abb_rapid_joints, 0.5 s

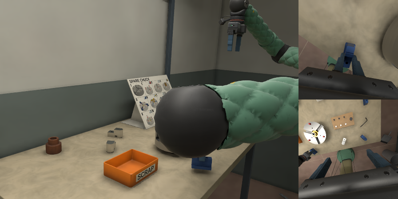R joints 99 50 -64 118 -69 115 -106, 606 -210 461, 0 0 -100, 0 -100 0, 110. L joints 84 61 -97 135 79 -83 103, 539 230 64, -1 0 -100, 47 -88 0, 23. Torso joints 679. Base. Camera 208 1048 451, 57 -80 -21, -81 -59 5
T_ROB_R: MoveAbsJ [98.7,49.5,-64.5,117.8,-68.8,114.9,-105.7], vmax, fine, tool0;
T_ROB_R: g_MoveTo 110.0;
T_ROB_L: MoveAbsJ [84.1,60.8,-97.3,134.6,79.1,-83.2,102.5], vmax, fine, tool0;
T_ROB_L: g_MoveTo 22.8;
Set_torso [678.7];
Set_base [0.0,0.0,0.0];

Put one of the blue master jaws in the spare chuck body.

T_ROB_L: MoveAbsJ [86.1,61.1,-95.1,135.2,82.4,-85.3,102.4], vmax, fine, tool0;
T_ROB_L: g_MoveTo 0.0;
